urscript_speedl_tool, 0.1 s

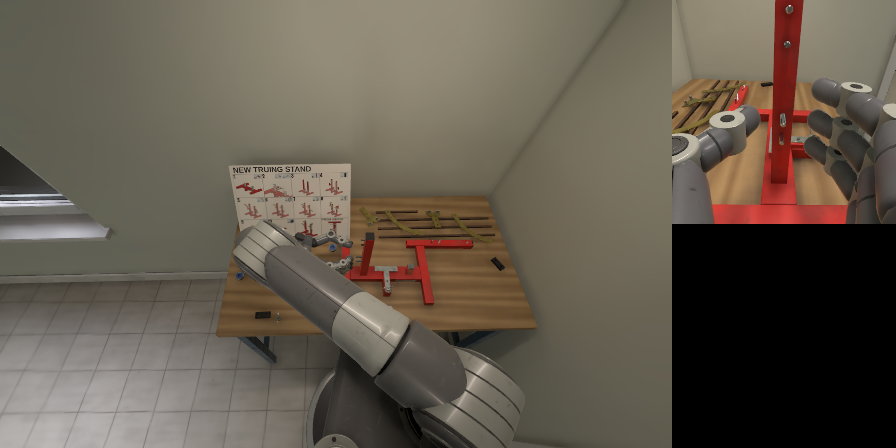R 31 813 425, 100 0 -3, -3 0 -100, 42, tips 0 -34 176, 30 32 178, 0 32 178, -30 32 178. Base. Camera 980, 0 83 55, 100 0 0

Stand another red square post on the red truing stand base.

speedl(in_tool([0.004, -0.004, -0.011, -0.09, -0.06, 0.48]), a=5)
rq_move(180)
set_thumb([0.000, -0.027, 0.001])
set_index([0.000, 0.024, 0.000])
set_middle([0.000, 0.024, 0.000])
set_ring([0.000, 0.024, 0.000])
set_base([0.000, 0.000, 0.00])
